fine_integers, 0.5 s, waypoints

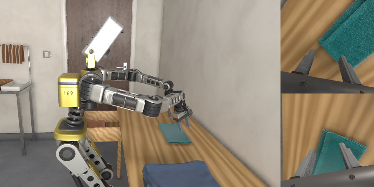R 594 -111 874, 31 6 -95, -84 -45 -30, 54. L 606 135 874, 25 -2 -97, -86 -47 -21, 54. Base. Camera 89 -1218 1363, 19 95 -24, 98 -19 5
59402,-11136,87402,-24858,15036,-3439,5400,60638,13506,87365,-25738,15595,-3463,5401,0,0,0

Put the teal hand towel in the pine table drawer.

58665,-11077,87341,-27336,10574,-3047,5400,59799,13516,87194,-28817,11402,-3202,5401,-1,1,0
